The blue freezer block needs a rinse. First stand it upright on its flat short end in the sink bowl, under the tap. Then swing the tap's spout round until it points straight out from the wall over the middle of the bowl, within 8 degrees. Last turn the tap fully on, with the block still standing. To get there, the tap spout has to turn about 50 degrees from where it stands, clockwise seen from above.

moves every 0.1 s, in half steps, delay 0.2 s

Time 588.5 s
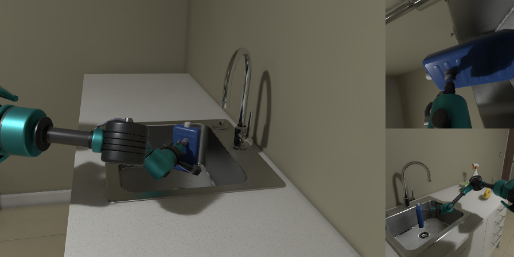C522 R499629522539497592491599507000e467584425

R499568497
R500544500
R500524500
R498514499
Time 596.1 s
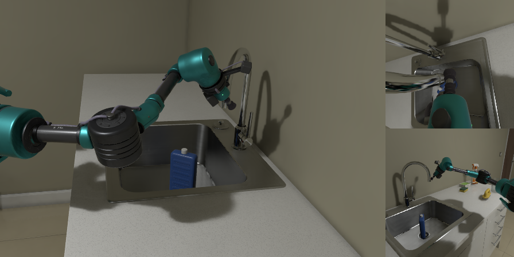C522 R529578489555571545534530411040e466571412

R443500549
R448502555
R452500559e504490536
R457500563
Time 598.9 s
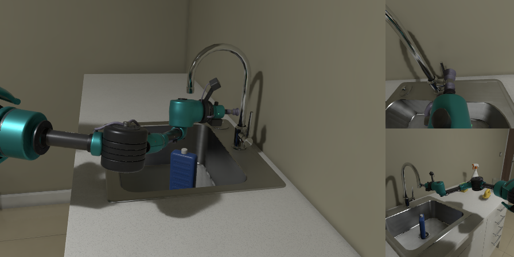C522 R537590506591511540541500409040e467583422

R513508505
R527518512
R539526521
R548530526
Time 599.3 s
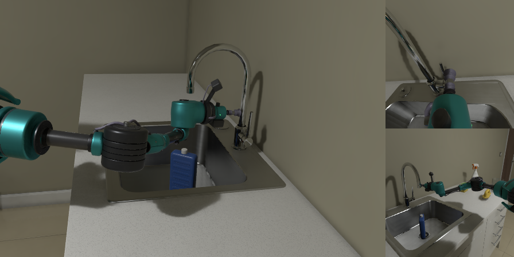C522 R540591507591511540541500409040e467584425

R553526528
R554518526
R544510520
R529506515
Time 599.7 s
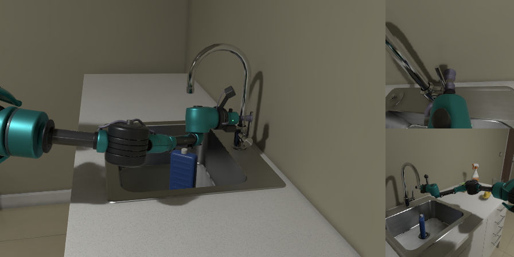C522 R551597514591511540541500409040e466588439

R509502516
R493500519
R482500515
R476500506
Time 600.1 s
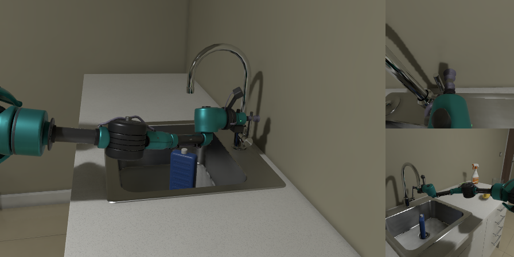C522 R554598517591511540541500409040e463589447

R470502500
R465504496
R465508496
R467512496
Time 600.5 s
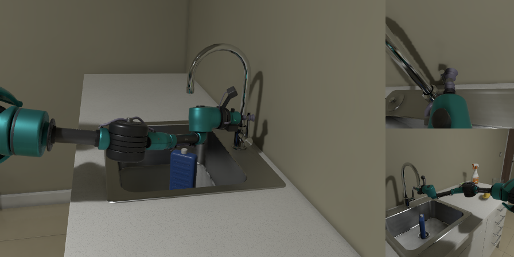C522 R548598517591510540540500408040e465589442

R467514496
R467516496
R469520497498498499500
R471522498e501498481
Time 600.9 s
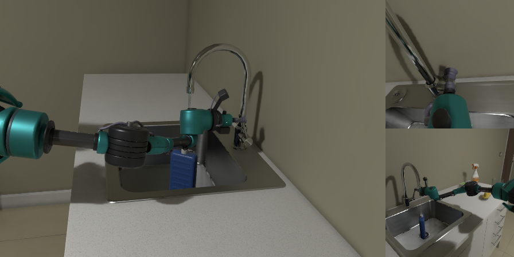C522 R543600516591510540540501408040e466589436

R477520500
R482516502
R486512503
R492508504
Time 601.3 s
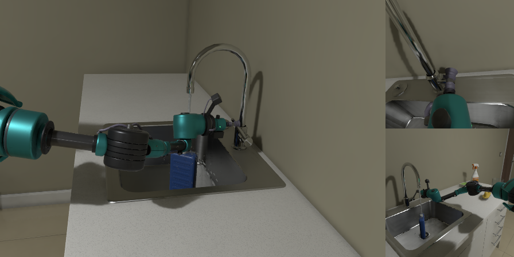C522 R539603514591510540540500408040e466589433

hold
hold
hold
hold
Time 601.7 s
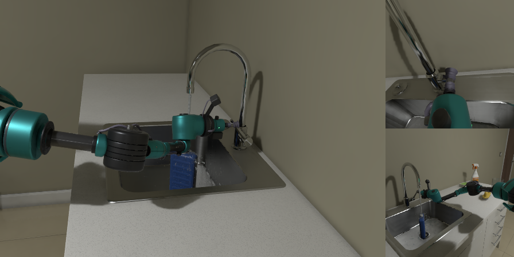C522 R539603514591510540540500408040e466589433

hold
hold
hold
hold
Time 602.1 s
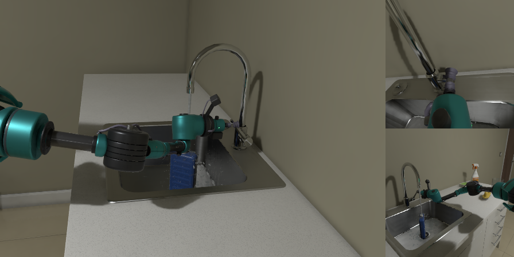C522 R539603514591510540540500408040e466589433

hold
hold
hold
hold
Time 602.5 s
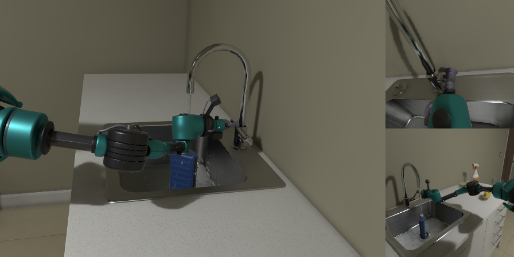C522 R539603514591510540540500408040e466589433

hold
hold
hold
R498494489
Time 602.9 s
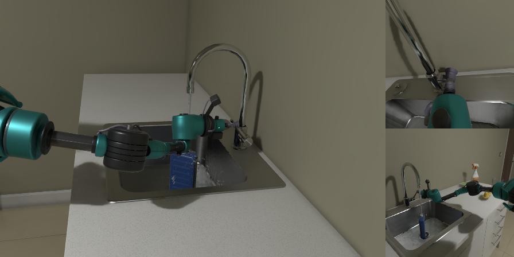C522 R539603514591510540540500408040e466589433

R503478474499498504500
R498458465495500513500
R485450467489500524500
R476450474487500529500
